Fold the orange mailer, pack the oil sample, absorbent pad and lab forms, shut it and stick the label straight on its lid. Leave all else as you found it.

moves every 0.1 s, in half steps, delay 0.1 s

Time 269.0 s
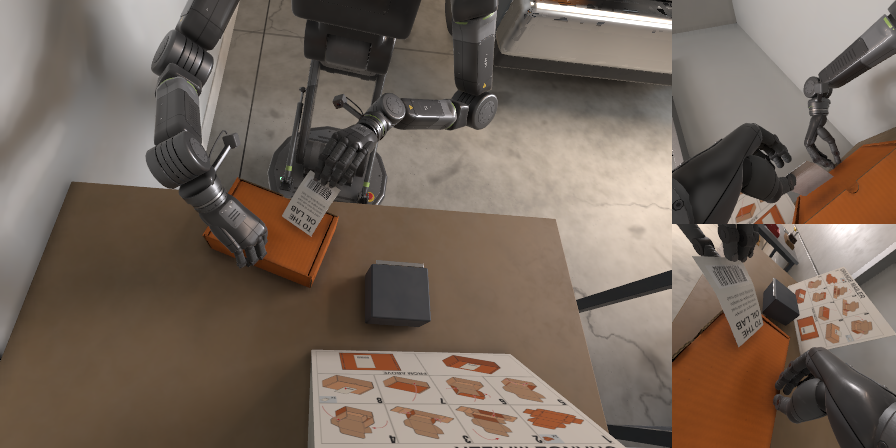C565 R472671313495599487587498450008t514535625i521558626m504557625r487558622l473560610e434643401 L508656346453547425530588536016t515469625i521438625m504438626r487438622l472435609e608678420

R469458510500498500500t501498501 L499486499
R448452520t501502500i500498500 L494474500
R427454528500498500500 L482476499500496500500
R423458530501496501500t500503499i501497499 L466486493500490500500
R439468522 L456494489500488500500e437514485
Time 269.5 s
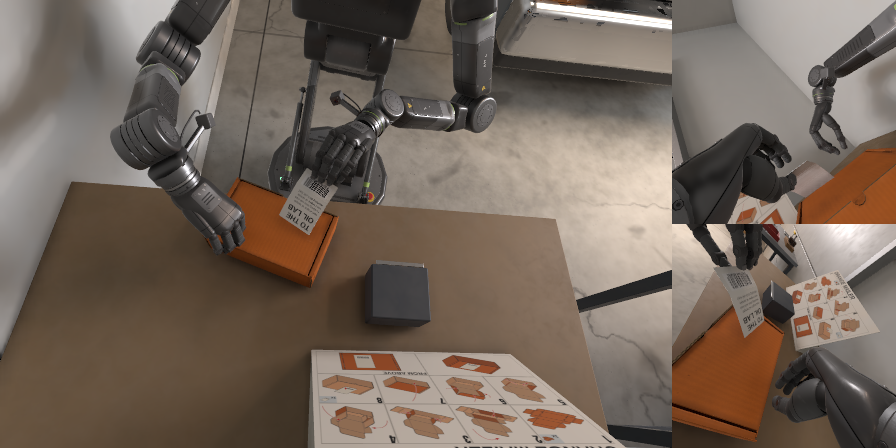C565 R459662318495599487588498452008t515535625i521558626m504557625r487558622l473560610e426639404 L505653345456547424529588537016t515469625i521438625m504438626r487438622l472435609e603678417

R462478514 L453498486499488499500
L454500488499488499500
R497494503 L454500488500486500500t499501499
L456500489500486500500
L453500489500488500500
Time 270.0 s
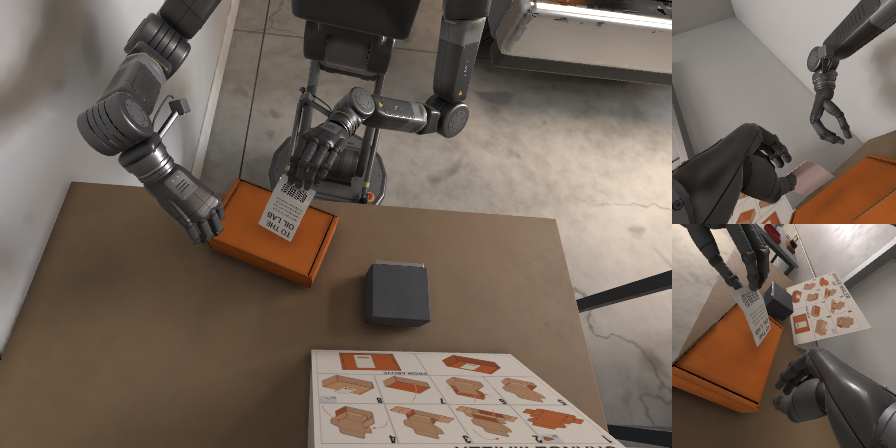C565 R454659319495599488588499453006t515536624i521557625m504557625r487558622l473560610e423638405 L494653341464547419526588540016t515469624i521438625m504438626r487438622l472435609e589681415

L453500489500488500500
L454500488500488500500e433498495
L456500486500488500500t500499501e436494495
L457498487500488500500e439492495
L473498494
